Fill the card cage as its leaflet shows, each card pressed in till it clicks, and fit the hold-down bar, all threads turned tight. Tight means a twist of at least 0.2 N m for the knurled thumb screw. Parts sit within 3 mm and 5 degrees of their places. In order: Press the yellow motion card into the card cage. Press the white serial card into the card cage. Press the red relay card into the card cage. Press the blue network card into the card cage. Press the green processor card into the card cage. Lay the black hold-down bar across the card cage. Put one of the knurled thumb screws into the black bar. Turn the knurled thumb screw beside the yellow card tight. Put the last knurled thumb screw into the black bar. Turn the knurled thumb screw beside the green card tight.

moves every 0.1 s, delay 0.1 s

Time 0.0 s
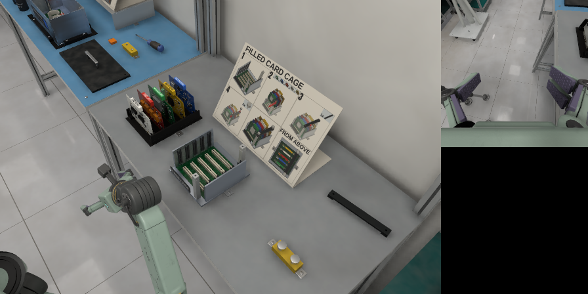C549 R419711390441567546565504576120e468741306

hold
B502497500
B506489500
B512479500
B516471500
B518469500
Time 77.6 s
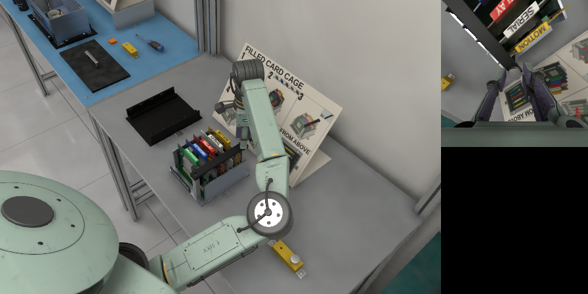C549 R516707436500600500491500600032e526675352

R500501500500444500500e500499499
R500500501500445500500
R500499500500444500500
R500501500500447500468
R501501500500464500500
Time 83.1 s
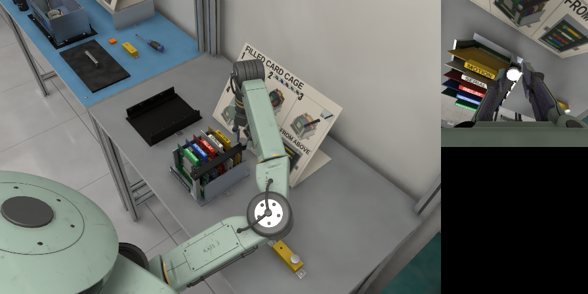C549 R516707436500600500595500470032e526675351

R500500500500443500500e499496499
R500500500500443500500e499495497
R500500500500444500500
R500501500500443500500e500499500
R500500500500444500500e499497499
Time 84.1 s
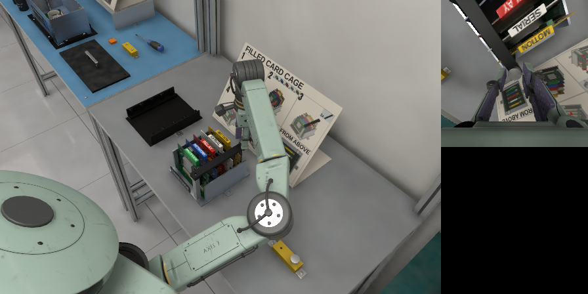C549 R516707436500600500481500598032e526676351

R500500500500444500500e499497499
R500500500500452500468
R500500500500472500500
R500501500500490500500
R501501500
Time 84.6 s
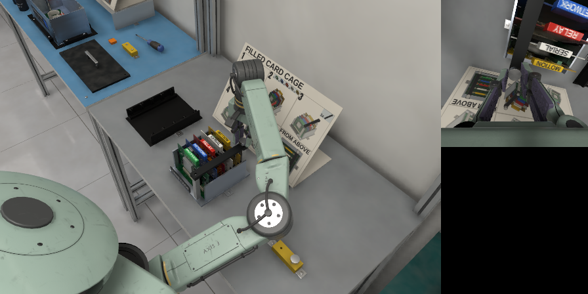C549 R516707436500600500419500558024e526676352

R501501500500500500500
hold
hold
hold
hold
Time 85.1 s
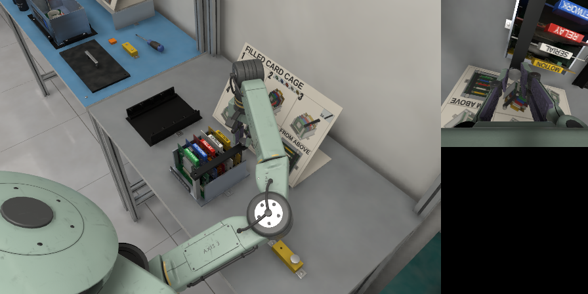C549 R516707436500600500418500558023e526676352

R501501500500524500500
R501501500500547500500
R501501500500556500500
R501501500500559500500
R501501500500559500500e495484495
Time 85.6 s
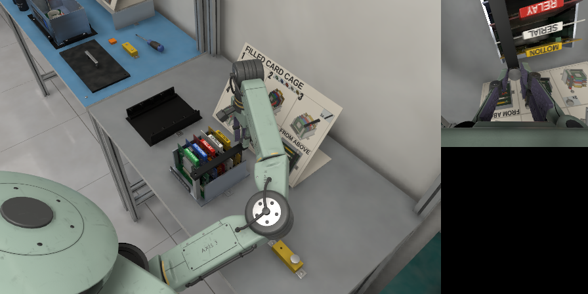C549 R516707436500600500458500591023e525673351

R501501500500559500500
R501501500500558500500
R501501500500559500500
R501501500500559500500e499497499
R501501500500558500500
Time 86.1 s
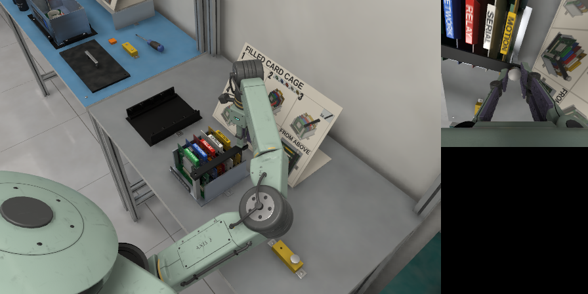C549 R515707436500600500566500575023e522666348

R501501500500558500500e501503501
R502501500499557500500
R502501500499558500500e501502501
R502501500500559500500e501501500
R502501500500558500500e500499499
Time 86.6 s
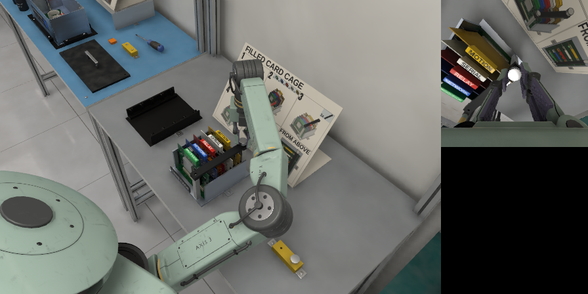C549 R515707436500600500598500481023e522666349

R502501500500558500500e501502500
R502501499500558500500
R502501499500560500500e501502500
R501501499500560500500e501501500
R501501499500559500500e503506501
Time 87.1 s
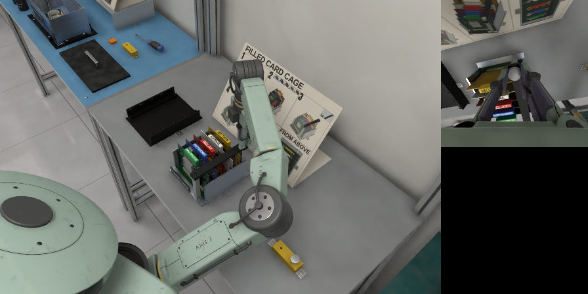C549 R515707436500600500533500406023e522666348

R501501499500558500500
R501500499499556500500e499499500
R501500499499543500500e502504501
R501500499500529500500
R501500499500521500500
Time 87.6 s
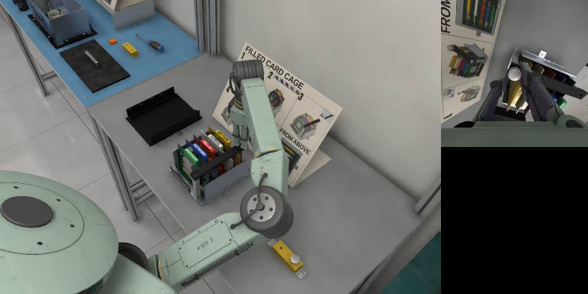C549 R516707436500600500450500413023e523667349

R501500499499520500500
R501500499499520500500
R501500499500521500500
R501500499499529500500
R501500499499538500500
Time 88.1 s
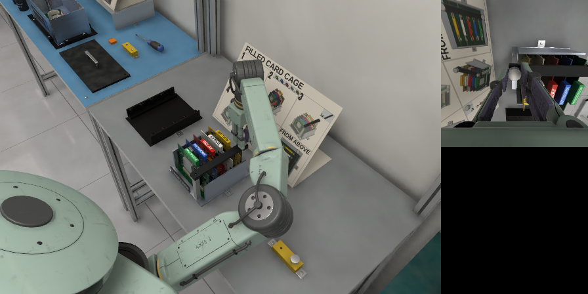C549 R516707436500600500419500441023e522665348

R501500499499536500510e487478496
R501500499500519500509
R501500499500496500500e501502501
R500501500500470500500e509516504
R500501501499451500500
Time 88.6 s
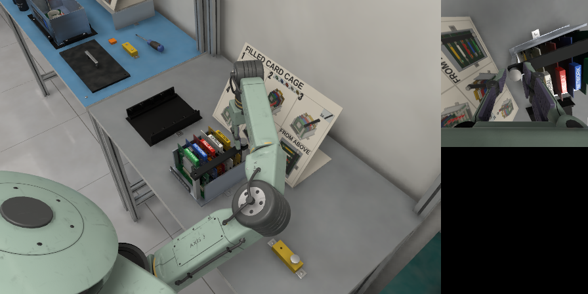C549 R516707436500600500406500466032e519659347

R500500500500444500500
R500500500500443500500
R500500500500444500500
R499500501500444500500
R500500500500443500500
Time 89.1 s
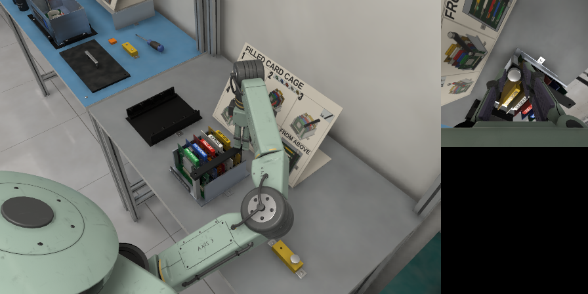C549 R516707436500600500478500402032e523668349

R500500500500443500500
R500500500500444500500
R500501500500443500500
R500501500500443500500
R500500500500443500500
